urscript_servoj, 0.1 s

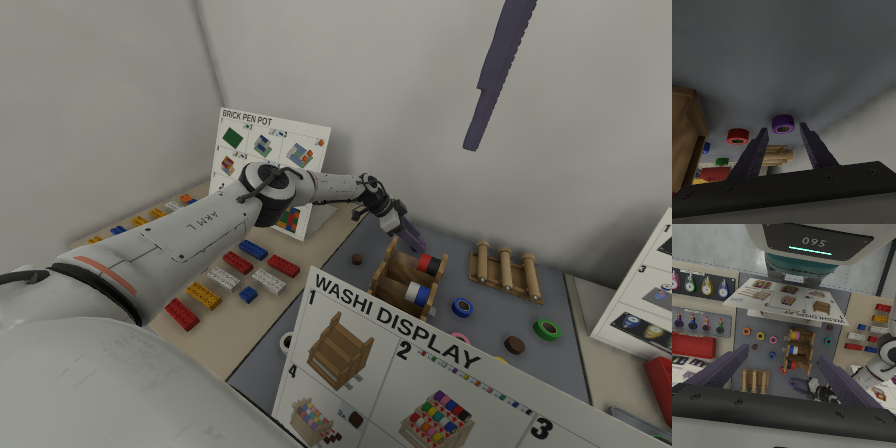R joints 154 7 -116 70 -27 102 -126, 372 -28 454, 0 0 -100, 0 100 0, 128. L joints 85 15 -123 34 -15 45 104, 709 83 31, 32 -63 -71, 89 45 0, 58. Torso joints 384. Base. Camera 144 44 514, 67 39 -63, 51 -86 0
servoj([2.6803, 0.1150, -2.0295, 1.2167, -0.4720, 1.7817, -2.1906]) # right
rq_move(0) # right
servoj([1.4807, 0.2566, -2.1407, 0.5935, -0.2661, 0.7837, 1.8111]) # left
rq_move(140) # left
set_torso([0.384])
set_base([0.000, 0.000, 0.0000])

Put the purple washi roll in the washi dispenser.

servoj([1.4538, 0.2444, -2.1336, 0.5663, -0.2671, 0.7780, 1.7910]) # left
set_base([0.000, 0.000, 0.0002])
